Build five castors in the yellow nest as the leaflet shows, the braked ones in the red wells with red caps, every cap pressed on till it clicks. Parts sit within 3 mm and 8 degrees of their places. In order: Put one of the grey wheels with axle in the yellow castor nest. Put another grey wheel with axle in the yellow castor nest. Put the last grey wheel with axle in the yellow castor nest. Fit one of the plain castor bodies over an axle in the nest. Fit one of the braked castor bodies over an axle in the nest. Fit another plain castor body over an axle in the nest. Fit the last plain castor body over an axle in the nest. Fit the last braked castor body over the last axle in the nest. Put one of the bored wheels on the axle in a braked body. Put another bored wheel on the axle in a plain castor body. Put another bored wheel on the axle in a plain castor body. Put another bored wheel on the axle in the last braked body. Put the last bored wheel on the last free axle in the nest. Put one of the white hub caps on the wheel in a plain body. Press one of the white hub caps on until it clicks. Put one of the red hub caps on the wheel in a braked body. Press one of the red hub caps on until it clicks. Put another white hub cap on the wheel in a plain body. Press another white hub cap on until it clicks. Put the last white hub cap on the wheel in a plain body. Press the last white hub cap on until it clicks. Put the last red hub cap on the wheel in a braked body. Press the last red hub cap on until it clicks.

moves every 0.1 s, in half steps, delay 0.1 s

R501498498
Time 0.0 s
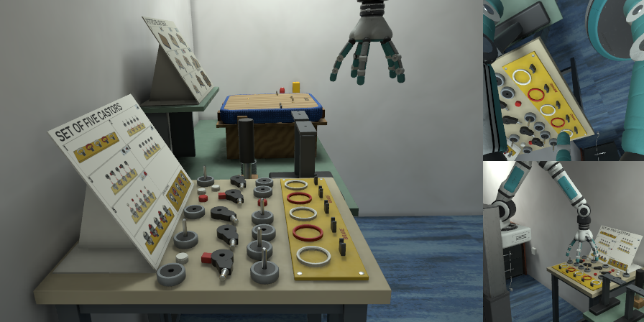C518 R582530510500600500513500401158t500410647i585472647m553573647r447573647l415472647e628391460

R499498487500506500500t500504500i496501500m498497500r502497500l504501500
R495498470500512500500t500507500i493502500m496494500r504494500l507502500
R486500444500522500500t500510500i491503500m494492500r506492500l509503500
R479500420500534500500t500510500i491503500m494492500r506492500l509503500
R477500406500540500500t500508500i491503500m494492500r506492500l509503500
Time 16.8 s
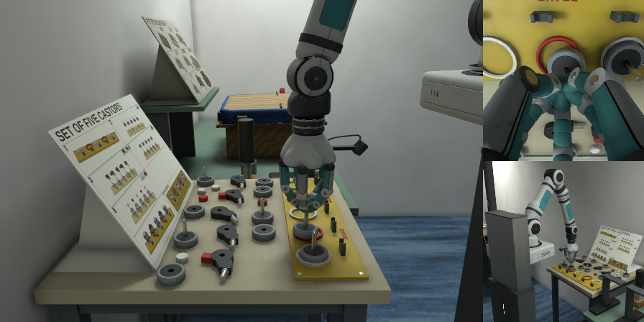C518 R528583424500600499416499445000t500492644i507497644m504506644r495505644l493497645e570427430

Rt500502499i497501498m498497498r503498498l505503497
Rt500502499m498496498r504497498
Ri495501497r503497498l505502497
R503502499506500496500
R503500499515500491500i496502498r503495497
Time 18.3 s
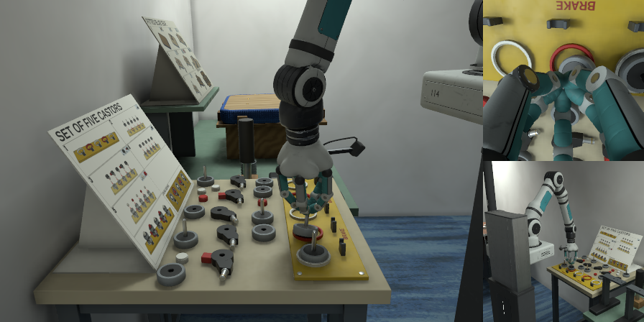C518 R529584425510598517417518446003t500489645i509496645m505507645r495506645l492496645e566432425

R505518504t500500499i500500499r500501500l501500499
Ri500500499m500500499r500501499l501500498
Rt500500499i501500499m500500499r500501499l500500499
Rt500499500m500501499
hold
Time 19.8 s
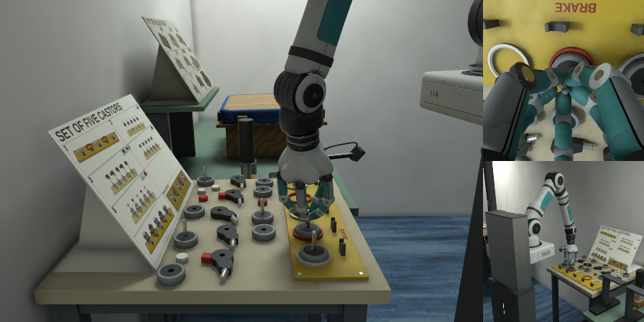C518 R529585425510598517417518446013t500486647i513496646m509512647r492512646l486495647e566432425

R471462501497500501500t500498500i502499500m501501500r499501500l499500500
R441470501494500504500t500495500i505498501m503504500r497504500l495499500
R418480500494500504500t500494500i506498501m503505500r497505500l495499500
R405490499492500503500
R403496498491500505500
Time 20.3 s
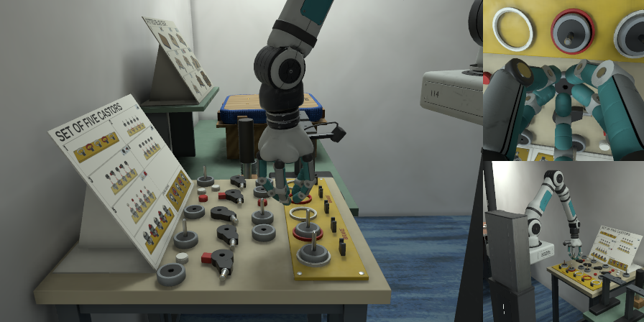C518 R517577425508599514417515446020t500481647i517494647m511515646r489514646l483494647e567430427

R402502500493500506500
R402504500493500506500l499500500
R400506499491500507500
R402508500491500507500
R405512499493500506500
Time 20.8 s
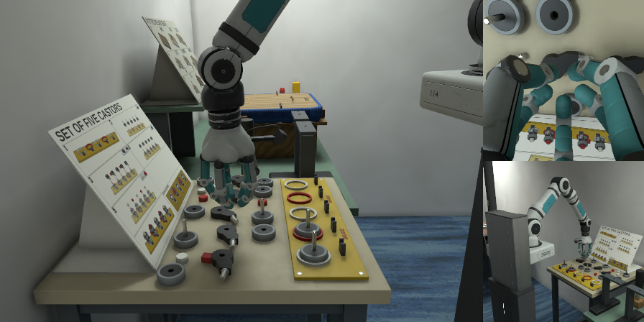C518 R489577424504600506417507445025t500479647i520494647m512517647r488517646l481494647e556441429

R409512499493500506500
R428510500493500506500
R452506500
R478500500
R496498500499500502500
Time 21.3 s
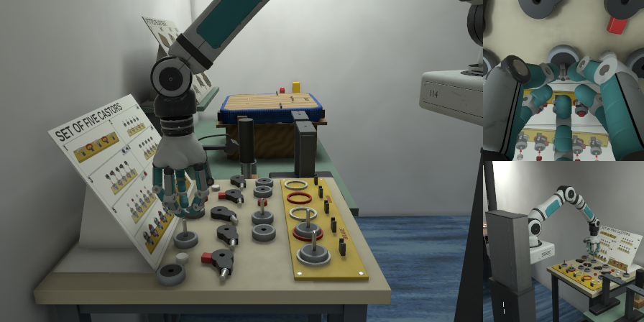C518 R466581423501600501417501445025t500479647i520494647m512517647r488517646l481494647e547456430

hold
R501498503
R501500503
R501510503497500501500
R503520503
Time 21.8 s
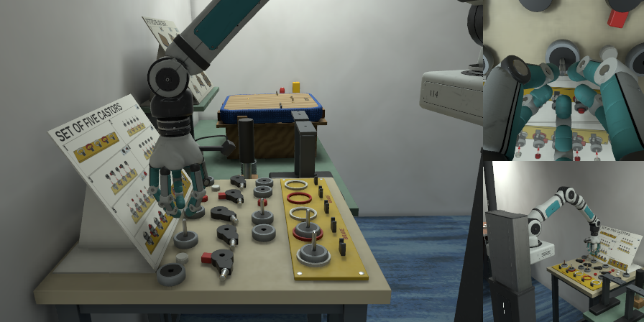C518 R466581423500600500417500445025t500479647i520494647m512517647r488517646l481494647e547456430

R503530503499502502500
R503536503t500502500i497501500m499498500r500499500l502500500
R502530501t500505500i494502500m497496500r502496500l505501500
R502520501t500505500
R502508501t500505500i494502499m497496500r503496500l505502500
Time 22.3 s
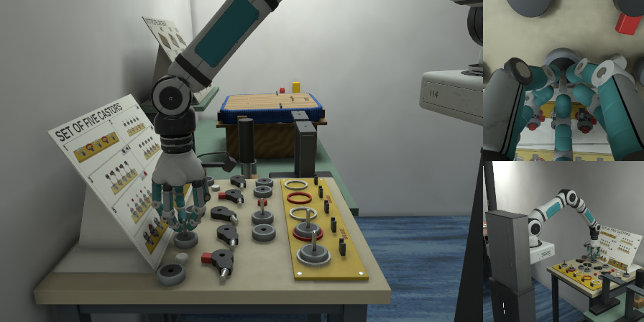C518 R466589423500600500416500446020t500483647i516495647m510515647r489515647l483494647e544460431

Rt500505500i494502499m497496500r503496500l505502500
Rt500505500m497495500r503496500l505502500
Rt500502500i499500500m499497500l502501500
Rt500506497i492502496m495493496r505494496l508503496
Rt500502500i499501500m499498499r501498500l502501499
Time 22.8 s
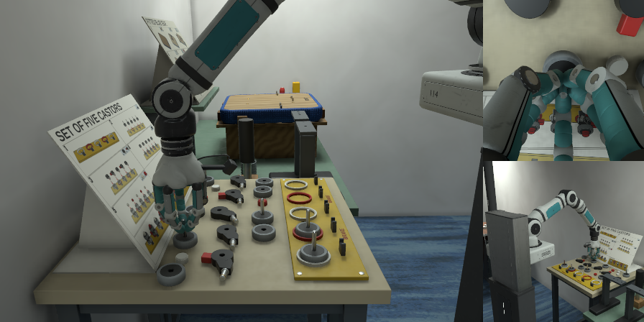C518 R466590423499600500416499446008t500488647i511496647m507510647r492510647l488496647e544461431

Rt500503499i497502498m497496498r502497498l505501498
Rt500506497i492503495m494492495r506492495l510503495
R501496503t500507495i489503493m493491493r507491493l511503493
R501478503t500505497i493502496m495493495r505494496l508503495
R503456503t500504498i494502497m496495496r504495497l506502496
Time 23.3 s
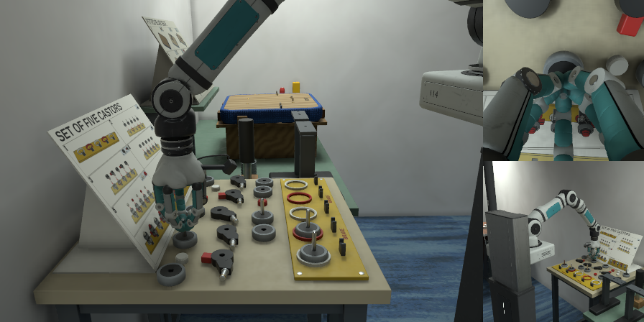C518 R466590423500600500416499446003t500491646i509497646m506508646r494508646l491497646e544461431

R506434502i494502496r504495496l507503496
R511424505t500505497i493502496m496494496r504494496
R532432511r504495496
R554450521t500504497i494502496m496495496l507502496
R576470530
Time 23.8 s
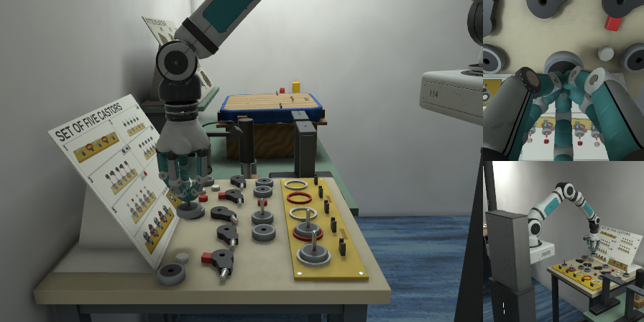C518 R471573425499600500416499446004t500490646i509497646m506508646r494508646l491497646e551449432

R594484535t500505497i493502496m495494496r505494496l508503495
R601494538t500507496i490503494m494492494r506492494l510504493
R601502538t500508495i489504493m492490493r507490493l512504492
R601512538i488504493
R600516536
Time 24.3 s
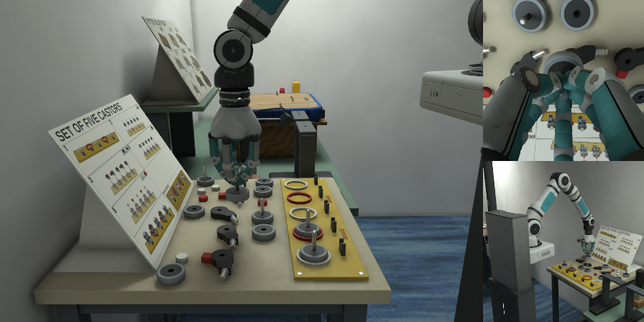C518 R499572436499600499416499446003t500491645i509497645m506508646r494508645l491497646e566431437

R598520535t500508495m492489492r508489492l513504492
R598526535i488504492
R596532536
R586536532
R563536525
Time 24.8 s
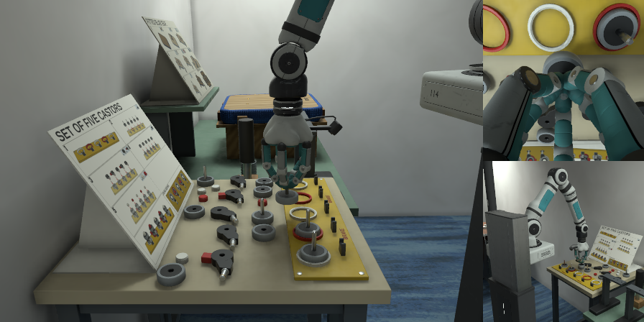C518 R523579444499600499416499446003t500491645i509497645m506507646r494508645l491497646e571426441

R539532514
R519518506
hold
R502498501
hold
hold
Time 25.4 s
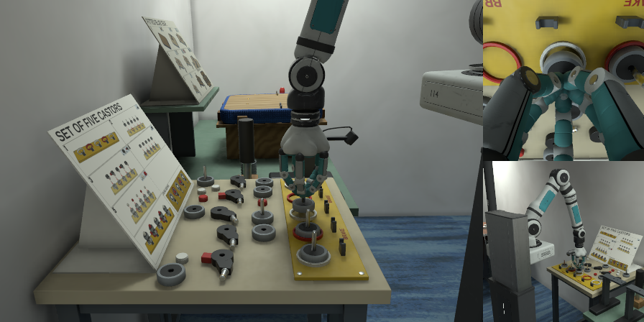C518 R530584447499600500416499446003t500491645i509497645m506507646r494508645l491497646e570428443

R499504502
R501510503501500498500
R502512501
R502512501
R502512501
R502510501t500506497i491503495m494492495r506492495l509504495
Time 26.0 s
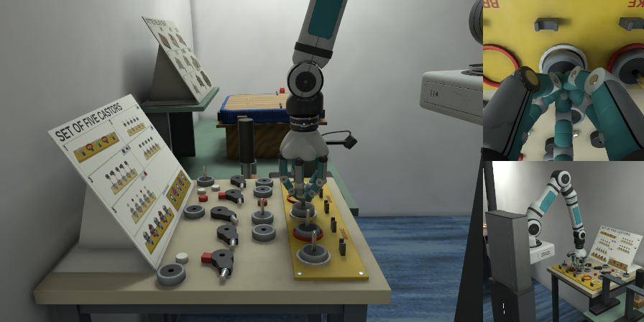C518 R530587447500600500416500446003t500491645i509497645m506507646r494508645l491497646e567430443

Rt500502499i497501498m498497498r502497498l503501498
R502500501t500499500i501500500m500501500r500500499l500500499
Rm500501500r500501500l499500500
Rm500501500r500501500
Rt500499500i501500500m501501500r499501500l499500500
Rt500498500i502499500r499501500l498499500
Rm501501499
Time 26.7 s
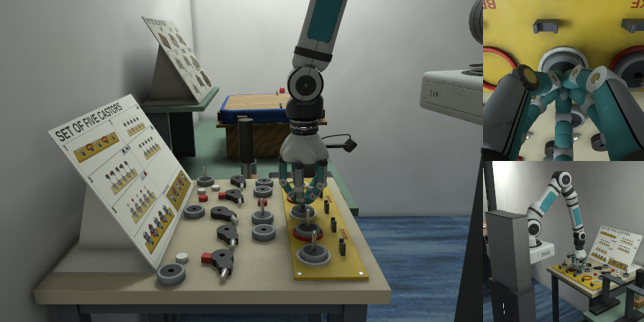C518 R530589447500600500416500446008t500488646i511496646m507510646r493510646l488496646e566431443

Rm501501500r499501500l498499500
Rt500499500i502500500m501502500
Rt500498500r499501500
Rt500498501i502500501r499501501
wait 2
R502482501l499500500
R499464502t500499500i501499500m501502501r499501500l498499501
R491450501t500495500i505498500m503505501r497504500l494498501
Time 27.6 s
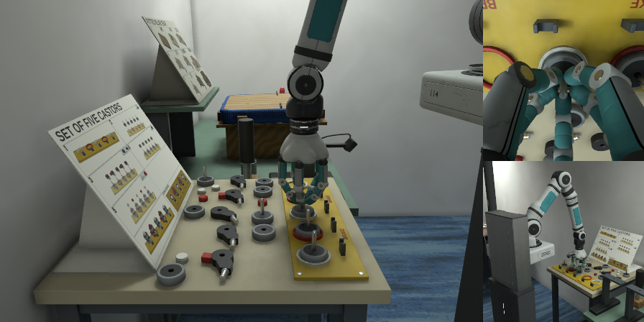C518 R530587447500600500416500446014t500485647i514495647m509512646r491512647l486496646e567430443

R478444500l495498500
R460456498m503503500r498504500l496499500
R442476498r499502500
R428500496
R424514496
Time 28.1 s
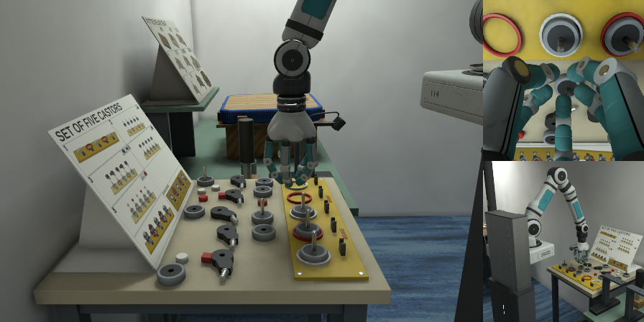C518 R519576446500600500416500446024t500480647i519494647m512516647r488516647l481494647e570427442

R438518498
R459516500
R482508501
hold
R502498501
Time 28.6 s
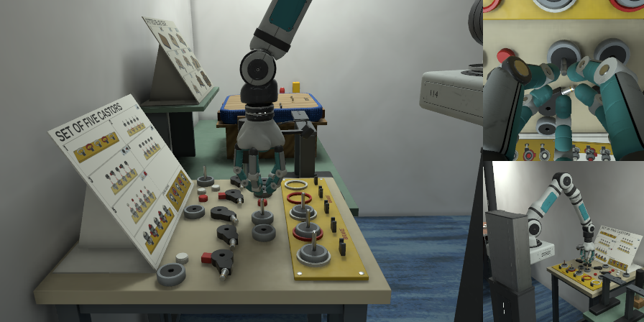C518 R507580445501600500416501446025t500480647i519493647m512516647r488517647l481494647e564433442

hold
R502500501
R503510499
R503522499
R500534500501500503500
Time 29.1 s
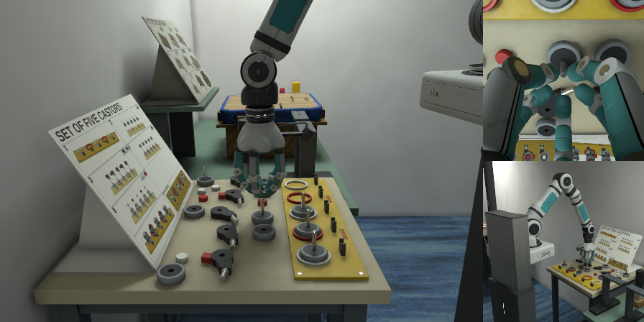C518 R507582445500600500416500446025t500480647i519493647m512516647r488517647l481494647e563433442

R500540500t500502500i498501500m498498500r501498500l502501500
R502532501t500506500i495502500m497496500r503496500l505502500
R502520501i495502500m497496500r503496500
R502508501t500506500i494502500m496495500r503496500l506502500
R502502501t500505500i494502500m496495500r503495500l506502500
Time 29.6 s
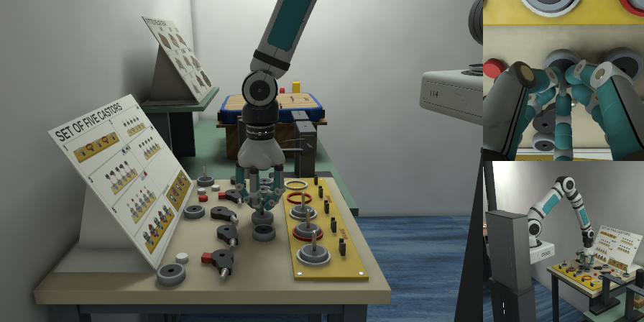C518 R507590445500600500416500446014t500486647i514495647m509512647r491513647l485496647e558439442

Rr503495500
Rt500506497i492503496m495493496r505493496l508502496
Rt500502499i498501499m499498499r502498499l503500499
hold
hold
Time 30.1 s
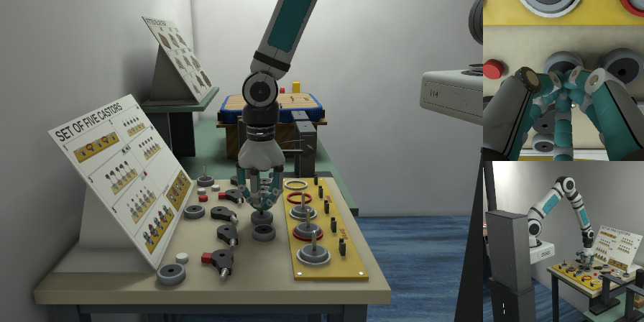C518 R507590445499600500416500446006t500489647i510497647m507509647r493509647l490496647e558439442

Rt500501500i499500500m499499500r501499500l501501500
R503496503r501498500
R511488511i498500499m499498499r501498499l502501499
R524480521
R541476537t500502499m498498499
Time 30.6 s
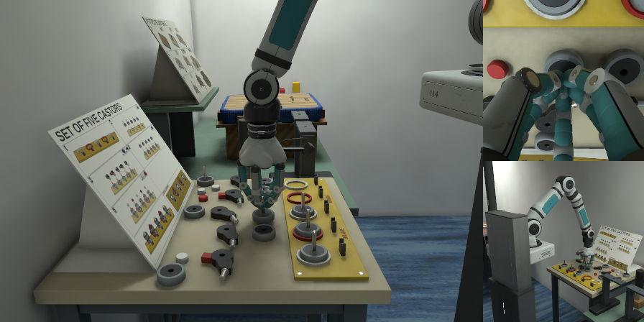C518 R509588447499600500416500446006t500489647i510496647m507509647r494509647l490497647e560437443

R554476553i498501499m498498499r502498499
R563480561
R565484562m498497498l502501498
R562488559r502497498
R556492554t500502498
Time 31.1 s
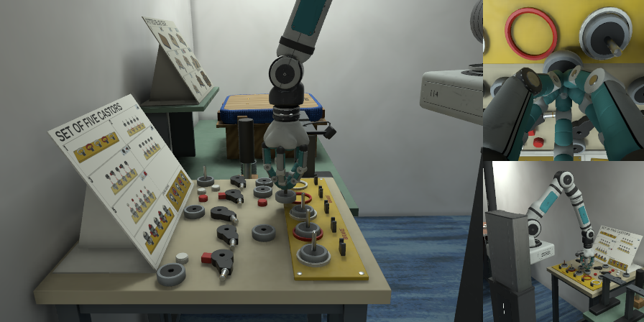C518 R523584461499600500416499446005t500489647i510496647m506509647r494509647l490497647e568430450

R542500539r501497498
R527506524i498502498
R512504512m499498498
Rr502497498
Rm498497498
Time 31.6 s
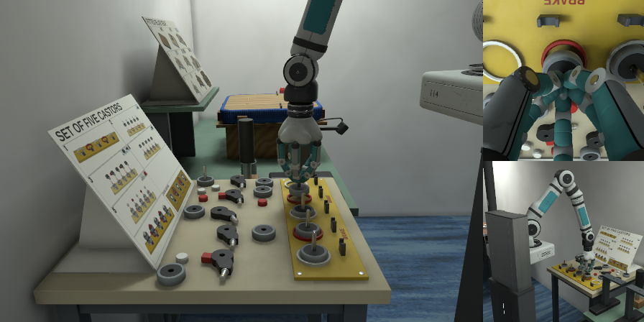C518 R531584469499600500416500446005t500489646i510497646m506508647r494508647l490497646e571429456

hold
Rt500504497i494502496m496494496r504494496l506502496
Rt500506496i491503494m494492494r506491494l509503494
R503498499m494492494
Rt500508496i488504493m492490493r508490492l511504493
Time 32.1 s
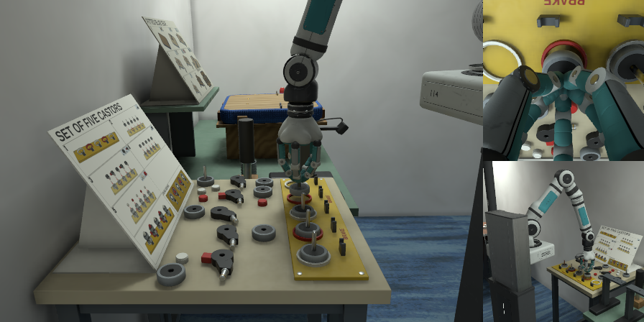C518 R531584469499600500416500446003t500490645i509497645m506508646r494507646l491497645e571429455

Rt500510495i486504492m491488491r509488491l513505492
Rl514505492
hold
Rt500508496i488504493m492490493r508489493l512504493
R503504499t500507496i490504494m493491494r507490493l510504494
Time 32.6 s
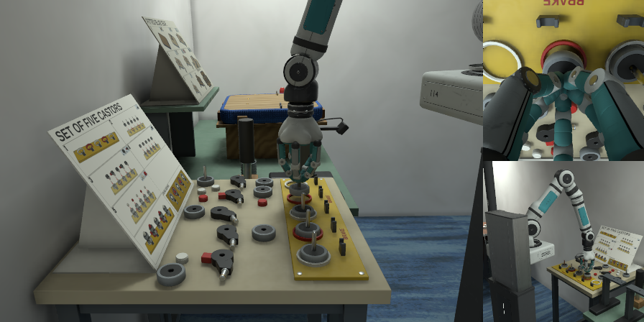C518 R531584469499600500416500446003t500490646i509497646m506507646r494507646l491497646e571429455

R503510499498500499500t500506496i491503494m494492494r507491493l509503494
R500514500t500505497i492502495m495493495r506492494l508503495
R502512501i493502496m495494495r505494495l507502496
R502510501m495494496
R502510501
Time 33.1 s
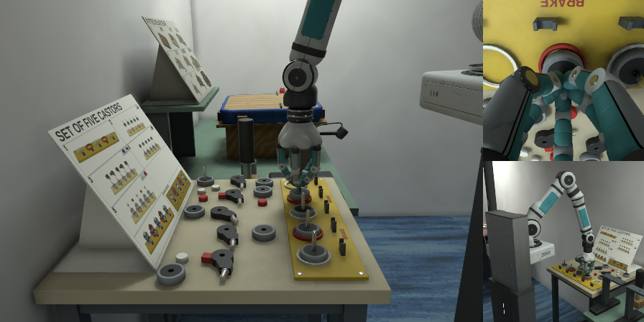C518 R531587468500600500416500446003t500490646i509497646m506508646r494508646l491497646e569431456

R502508501t500502499i496501498m498497498r502497498l503501498
Rt500499500i500499500m500499500r500499500l500500499
R502500501i501500500m500501500r500501500l499500500
Rt500499500i501500500m500501500r500501500
Rm501501500r500501500l499500500
Rt500498500i502499500m501501500r499501500l498499500
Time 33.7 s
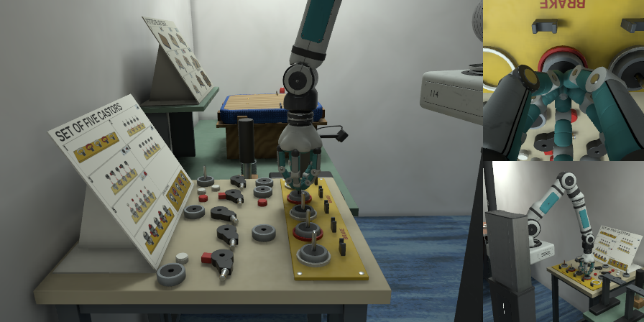C518 R531589468500600500416500446007t500488646i511497646m507509647r493509647l489496646e568432457

Rt500497500i503499500m502502500r498502500l498499500
Rt500498500
Rm501502500r499502500l498500500
hold
hold
R500478500t500499500
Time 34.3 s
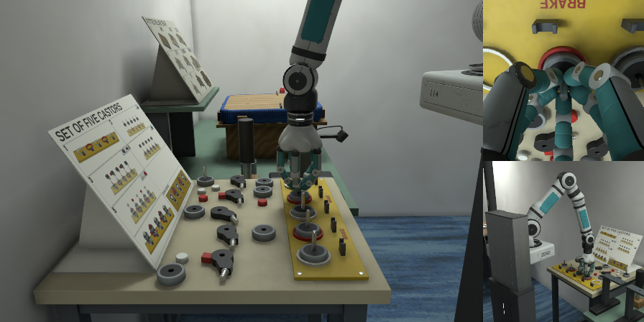C518 R531589469500600500416500446013t500486646i514496646m509512647r492512647l486496646e568432457

R500454500
R502442501
R498444504t500498500i502499500m501502500r499502500l498499500
R476458516t500495500i505498500m503505500r496504500l495498500
R453476530i505498500
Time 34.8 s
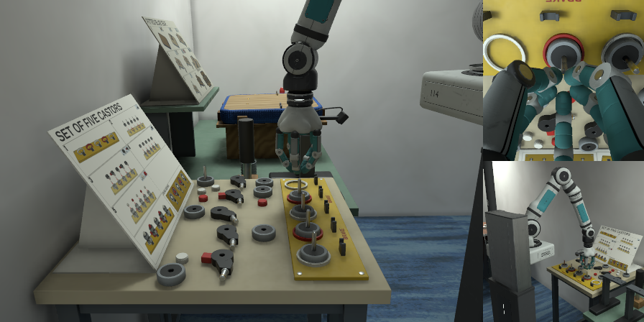C518 R529576470499600500416499446018t500483646i516495646m510513647r490513647l484495646e576425454

R429490544
R415498553r499502500
R409502557
R409504557
R411506556
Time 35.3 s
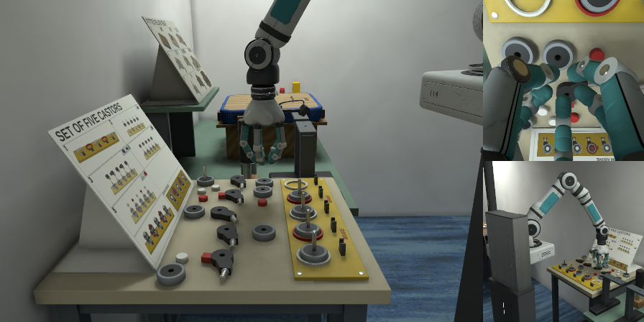C518 R506576484500600499416500446025t500480646i519494646m512517647r488517647l481494646e566434461

R411508556
R410510555
R410510555
R411510556
R417510554
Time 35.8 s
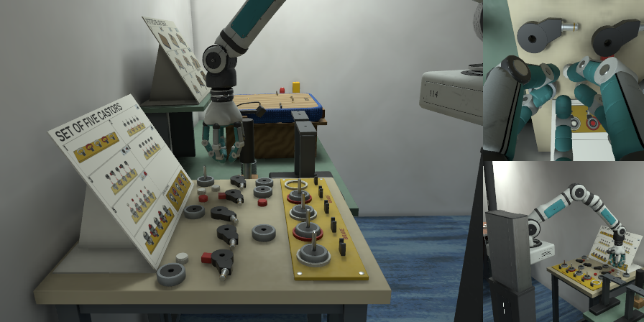C518 R480579499501600499416500446025t500480646i519494646m512517647r488517647l481494646e554453468

R433508541
R453506528
R477500514
hold
hold
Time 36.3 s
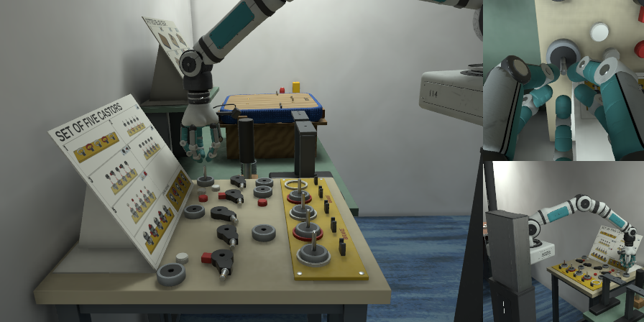C518 R469580506500600499416500446025t500480646i519494646m512517647r488517647l481494646e549465471

R503498499
R503500499
R503510499
R503522497
R503532497
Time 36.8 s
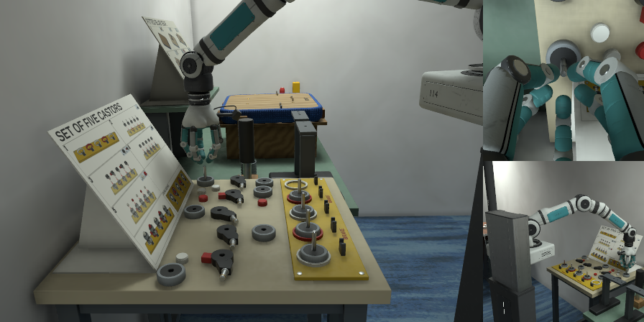C518 R469582506500600500416500446025t500480646i519494646m512517647r488517647l481494646e549465471

R503536499502500501500t500501500i499501500m499498500r501499500l501500500
R503530499t500504500i496502500m497495500r503496500l504501500
R503520499t500504500
Rt500504500i495501500m497495500r503496500l504502500
R503502499t500504500i495501500m497495500r503496500l504502500
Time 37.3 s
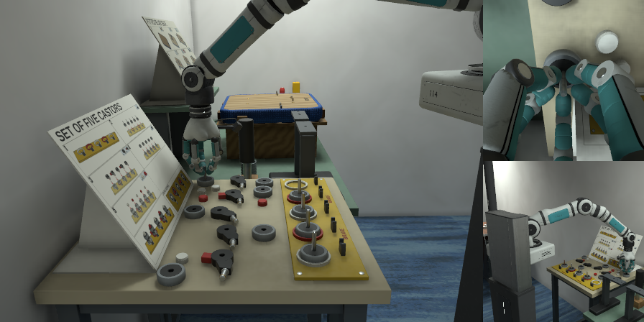C518 R470590506500600500416500446017t500484646i516495647m509513647r490514647l484494646e547470472

Rt500504500i495501500m497496500r503496500l504502500
Rt500504500i495502500r503496500l505501500
Rt500503499i495502498m496495497r503496498l504501498
Rt500508495i487504492m492489492r508489492l512504493
Rt500501500i499501499m499499499r501499499l501500500
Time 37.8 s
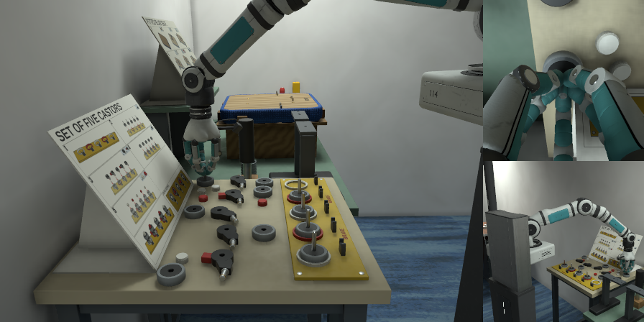C518 R470590506500600500416500446004t500489646i509497646m505507646r494508646l490497646e547471472

Rt500502499i496502498m497496498r503496498l504501498
Rt500507496i490504494m494491494r506492494l510503494
Rt500511493i484505490m490486489r510487490l516505490
R507488499t500509495i486505492m492488491r508488492l513505492
R517476496i487505492r508489492
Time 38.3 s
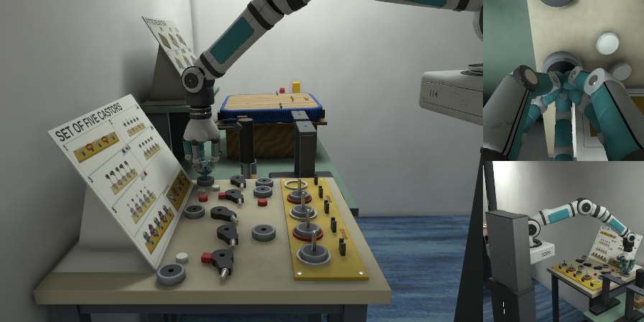C518 R470590506500600500416500446003t500490645i509497646m505507646r495508646l491497645e547470472

R539468490
R569466481
R592472478i488505492r507490493l512504493
R601482475m493489492
R604490474t500507496i489504493m493490493l511504493
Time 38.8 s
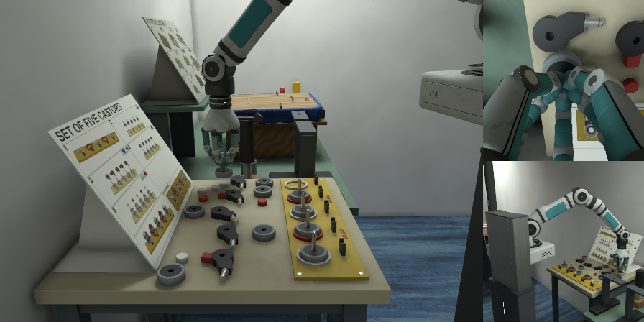C518 R489583501499600500416500446003t500490646i509497646m505507646r494507646l490497646e557450470

R604496474r506491493
R602498474
R604500474m494490493r506491494l510504494
R604502474
R601504475
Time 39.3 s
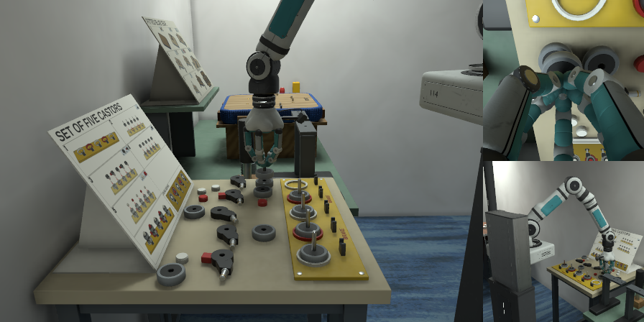C518 R517583494499600500416500446003t500490646i509497646m505507646r494508646l490497646e568436468

R587504478
R567504485
R541502491
R517500496
hold
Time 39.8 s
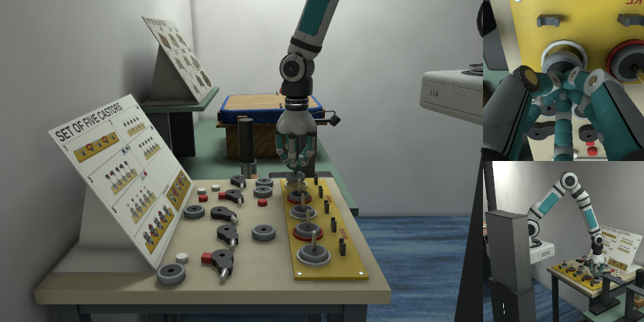C518 R532584491499600500416500446003t500490646i509497646m505507646r495508646l490497646e573431467

R503498499
Ri490504494
R503502499
R501508498499500497500
R502512496
R503512499r505491494
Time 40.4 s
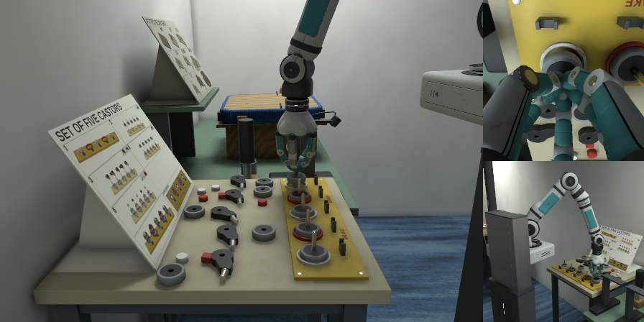C518 R532586490501600500416501446003t500490646i509497646m505507646r495508646l490497646e572432468

R502512501
R502512501
R503508499t500503498i495502497m497495497r503496497l505502497
Rt500501500i499500500m499500500r501500500l501500500
R503500499t500499500i501500500m501500500r500501500l499500500
